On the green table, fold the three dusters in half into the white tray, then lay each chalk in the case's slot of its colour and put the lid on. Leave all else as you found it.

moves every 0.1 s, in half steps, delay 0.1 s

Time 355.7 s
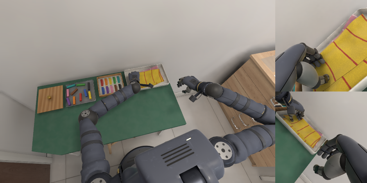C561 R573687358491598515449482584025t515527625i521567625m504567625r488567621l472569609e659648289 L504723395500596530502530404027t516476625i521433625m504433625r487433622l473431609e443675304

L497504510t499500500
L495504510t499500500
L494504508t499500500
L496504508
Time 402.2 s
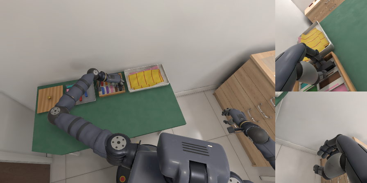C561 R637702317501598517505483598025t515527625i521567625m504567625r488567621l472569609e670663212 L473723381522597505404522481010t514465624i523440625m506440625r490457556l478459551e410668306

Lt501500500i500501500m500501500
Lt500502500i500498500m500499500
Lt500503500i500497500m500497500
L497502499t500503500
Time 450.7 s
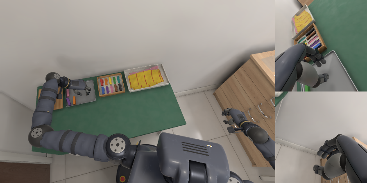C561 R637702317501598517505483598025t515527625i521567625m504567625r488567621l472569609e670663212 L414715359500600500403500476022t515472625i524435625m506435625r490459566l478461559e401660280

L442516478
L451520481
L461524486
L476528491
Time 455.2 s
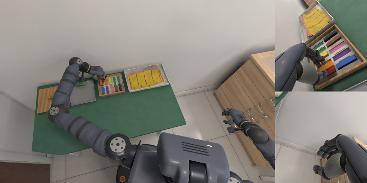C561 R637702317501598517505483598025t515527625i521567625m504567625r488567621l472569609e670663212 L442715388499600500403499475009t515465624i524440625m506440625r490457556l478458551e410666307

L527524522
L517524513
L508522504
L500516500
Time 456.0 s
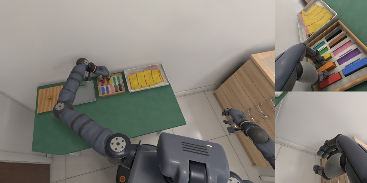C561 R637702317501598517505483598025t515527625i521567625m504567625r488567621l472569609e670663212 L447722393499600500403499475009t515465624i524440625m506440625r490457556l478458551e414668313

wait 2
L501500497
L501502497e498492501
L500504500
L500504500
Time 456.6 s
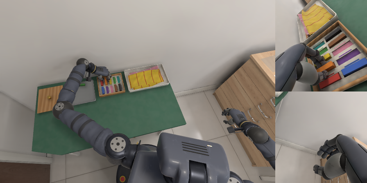C561 R637702317501598517505483598025t515527625i521567625m504567625r488567621l472569609e670663212 L447723392499600500403499475009t515465624i524441625m506440625r490457556l478458551e414667312

L500506500
L500504500
L500504500
hold
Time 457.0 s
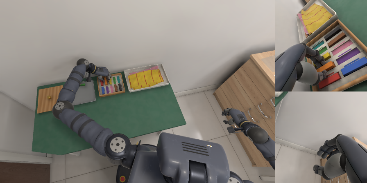C561 R637702317501598517505483598025t515527625i521567625m504567625r488567621l472569609e670663212 L447724392499600500403499475009t515465624i524441625m506440625r490457556l478458551e414667313

hold
Lt500492498i499505499m500504499
Lt500497499i500502499m500501499
Lt500501500i500499500m500499500
Lt500502500i500497500m500498500
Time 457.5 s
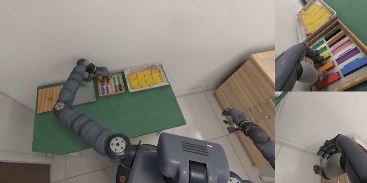C561 R637702317501598517505483598025t515527625i521567625m504567625r488567621l472569609e670663212 L447724392500600500403500475011t515466624i524441625m506440625r490457556l478458551e414667313

Lt500502500i500497500m500497500
hold
hold
Lm500498501
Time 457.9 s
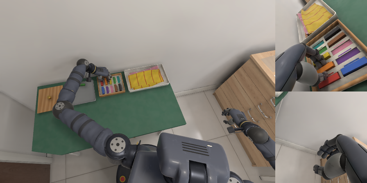C561 R637702317501598517505483598025t515527625i521567625m504567625r488567621l472569609e670663212 L447724392500600500403500475015t515468624i524438625m506439625r490457556l478458551e414667313

hold
L502498499m500497501
L502496499
L500494500
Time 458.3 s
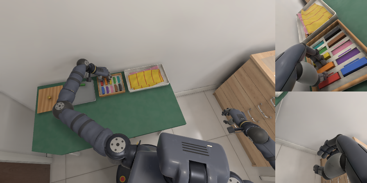C561 R637702317501598517505483598025t515527625i521567625m504567625r488567621l472569609e670663212 L447724392500600500403499475016t515468624i524437625m506438625r490457556l478458551e414667312

L500494500
L500488500m500501500r500501502l500501501
L500482500r500503503l500501504
L500478500r500502506l500501503
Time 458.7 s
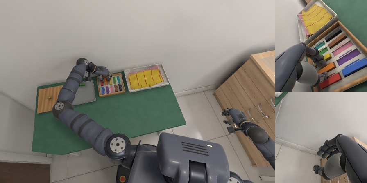C561 R637702317501598517505483598025t515527625i521567625m504567625r488567621l472569609e670663212 L447721392499600500403499475017t515468624i524437625m506436626r490458557l478459552e414667312

L500474500t500501500r500501504l501501505
L500474500r500500503l501501504
L500476500r500500502l501501504
L500486500r500500502l500500502
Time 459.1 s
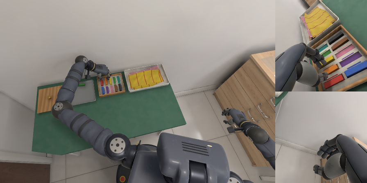C561 R637702317501598517505483598025t515527625i521567625m504567625r488567621l472569609e670663212 L447716392499600500403499475017t514469624i524437625m506437625r490460562l479461557e413666312

Lr500500502l500500502
Lr500500502l500500501
Lr500500502
hold
L494498496
L489498491
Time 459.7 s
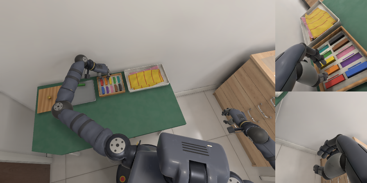C561 R637702317501598517505483598025t515527625i521567625m504567625r488567621l472569609e670663212 L447715392499600500403499475017t514469624i524437625m506437625r490460566l479461560e413666312

L480498486500498500500
L474498481500496500500i500499500
L469498477500496500500
L464498475500496500500t501501500m500499500
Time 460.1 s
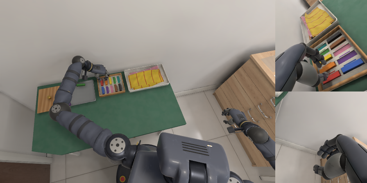C561 R637702317501598517505483598025t515527625i521567625m504567625r488567621l472569609e670663212 L443715389499600500404499474017t514469624i524437625m506437625r490460566l479461560e411665309

L455498469500494500500
L449498463500494500500
L444500460500494500500
L441500457500492500500
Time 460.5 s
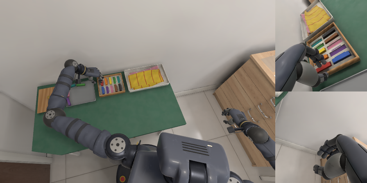C561 R637702317501598517505483598025t515527625i521567625m504567625r488567621l472569609e670663212 L434714383499600500405499470019t515470624i524436625m506436625r490460566l479461560e407664300

L438502456498492501500
L438502456497492499500
L439502458499492498500
L437502458500492500500
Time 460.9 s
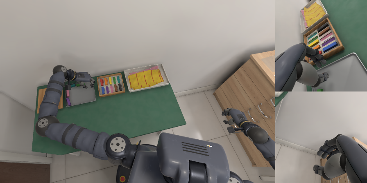C561 R637702317501598517505483598025t515527625i521567625m504567625r488567621l472569609e670663212 L420714373500600500407500464019t515470624i524436625m506436625r490460566l479461560e404662290

L436504457500492500500
L438502456500492500500e493498460
L438502456500492500500e494502464
L441504457500492500500
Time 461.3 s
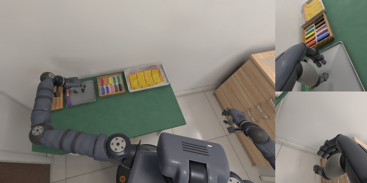C561 R637702317501598517505483598025t515527625i521567625m504567625r488567621l472569609e670663212 L406715363500600500409500458019t515470624i524436625m506436625r490460566l479461560e402660281

L446508461498492501500
L452512466498494501500
L458518470
L466520476500498500500
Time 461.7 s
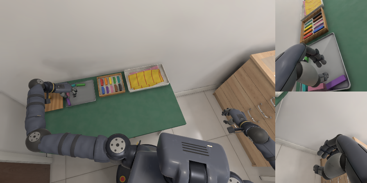C561 R637702317501598517505483598025t515527625i521567625m504567625r488567621l472569609e670663212 L394717355500600500412500453019t515470624i524436625m506436625r490460566l479461560e401660276

L478524484
L487524492501498502500
L495520498
L497514499
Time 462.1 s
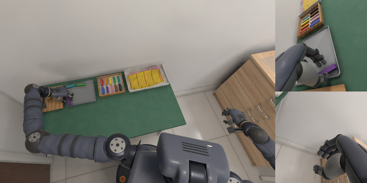C561 R637702317501598517505483598025t515527625i521567625m504567625r488567621l472569609e670663212 L388722351500600500412500452019t515470624i524436625m506436625r490460566l479461560e401660275

L500508500
hold
hold
hold
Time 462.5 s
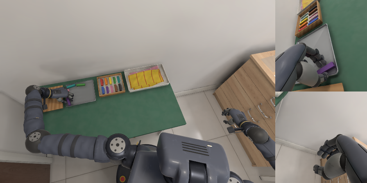C561 R637702317501598517505483598025t515527625i521567625m504567625r488567621l472569609e670663212 L388724351500600500412500452019t515471624i524436625m506436625r490460566l479461560e401660275

L503500503t500499500
L508500504
L508500504
L508500504
L508500504t500497499
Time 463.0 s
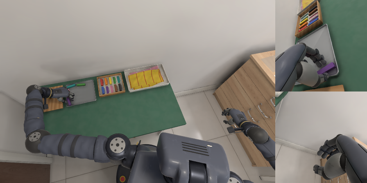C561 R637702317501598517505483598025t515527625i521567625m504567625r488567621l472569609e670663212 L389724351499600500412499452021t515472625i524436625m506436625r490460566l479461560e401660275

L508500504
L506500504t500497499
L506500504
L503500501t500497500
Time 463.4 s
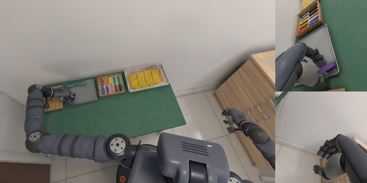C561 R637702317501598517505483598025t515527625i521567625m504567625r488567621l472569609e670663212 L391724352499600500412500452020t515471624i524436625m506436625r490460566l479461560e401660275

hold
L499502498
L499504498
L500506500
L500508500t500499499
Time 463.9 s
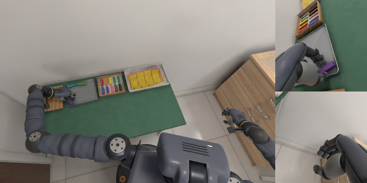C561 R637702317501598517505483598025t515527625i521567625m504567625r488567621l472569609e670663212 L391724352499600500412500452018t515469624i524436625m506436625r490460566l479461560e401660275

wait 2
Lt501499500
hold
Lt501500501
L500502500
L500500500
L500496500
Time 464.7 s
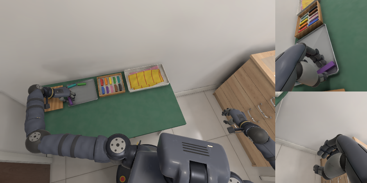C561 R637703317501598517505483598025t515527625i521567625m504567625r488567621l472569609e670663212 L391724352499600500412499452018t515469624i524436625m506436625r490460566l479461560e401660275

L500494500t501500500
hold
Lt500501500
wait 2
L504500499500498500500
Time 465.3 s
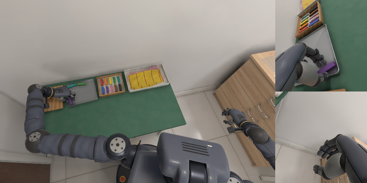C561 R637702317501598517505483598025t515527625i521567625m504567625r488567621l472569609e670663212 L391724352500600500412500452019t515470625i524436625m506436625r490460566l479461560e401660275

L506500500500496500500
L506500500500496500500
L507500502500496500500
L508500504
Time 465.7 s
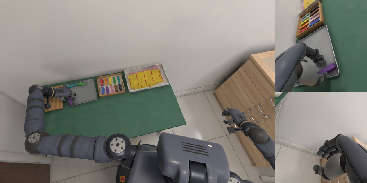C561 R637702317501598517505483598025t515527625i521567625m504567625r488567621l472569609e670663212 L392724352500600500414500450019t515470625i524436625m506436625r490460566l479461560e401660274

L508500504
L508500504
L505498502
L503498501
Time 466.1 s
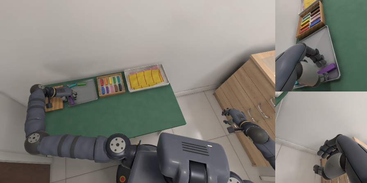C561 R637702317501598517505483598025t515527625i521567625m504567625r488567621l472569609e670663212 L394724353500600500414499449019t515470625i524436625m506436625r490460566l479461560e401660274

hold
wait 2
L497500499
L497502499500502500500
L497506499
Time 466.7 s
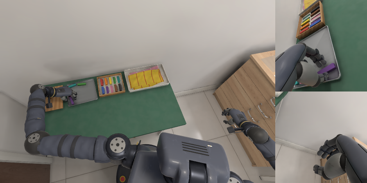C561 R637702317501598517505483598025t515527625i521567625m504567625r488567621l472569609e670663212 L393724353500600500414500449019t515470625i524436625m506436625r490460566l479461560e401660274

L500506500
L500506500
hold
hold
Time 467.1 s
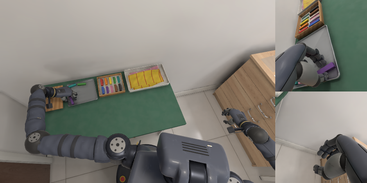C561 R637702317501598517505483598025t515527625i521567625m504567625r488567621l472569609e670663212 L393725353500600500414500450019t515470625i524436625m506436625r490460566l479461560e401660274

L500502500
hold
L500500500
hold
Lt500495500i500504500m500505500
Lt500494500i500505500
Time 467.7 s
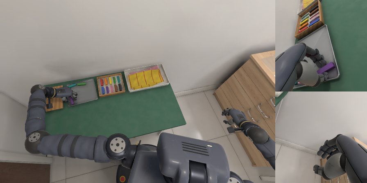C561 R637702317501598517505483598025t515527625i521567625m504567625r488567621l472569609e670663212 L393725353500600500414500450019t515470625i524437625m506436625r490460566l479461560e401660274

Lt500494500i500505500m500505500
Lt500499500i500505500
Lt500496499i499502500m500502499
Lt500491497i499503499m500504498r500499498l500500499
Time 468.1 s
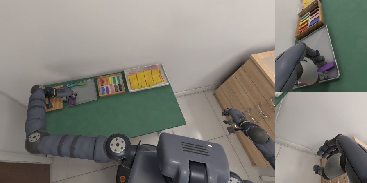C561 R637702317501598517505483598025t515527625i521567625m504567625r488567621l472569609e670663212 L393725353500600500414500450012t515467625i524441626m506440626r490460566l479461560e401660274

Lt501486495i499504497m500505497r500500497l501500497
Li499505498r500500497
Li499506498m499507497r500500497l501499497
Li499507498r500500497
